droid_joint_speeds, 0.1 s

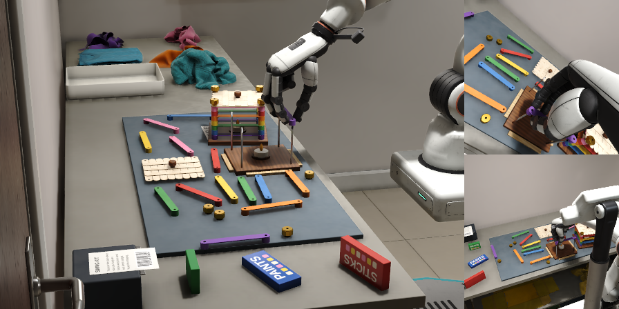R joints 1 -22 132 -8 38 -14, 500 19 146, 1 -1 -100, 100 3 1, 11, tips 22 49 177, 34 82 178, 8 81 178, -14 61 80, -32 59 72. Torso joints 374. Base. Camera 981 1706 711, -18 -92 -36, -98 20 0

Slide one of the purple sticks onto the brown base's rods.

[-0.02, 0.02, 0.03, 0.00, -0.06, 0.05, 1.00, 0.000, 0.000, 0.000, 0.000, 0.000, 0.000, 0.000, 0.000, 0.000, 0.000, 0.000, 0.000, 0.000, 0.000, 0.000, 0.000, 0.000, 0.000, 0.00]
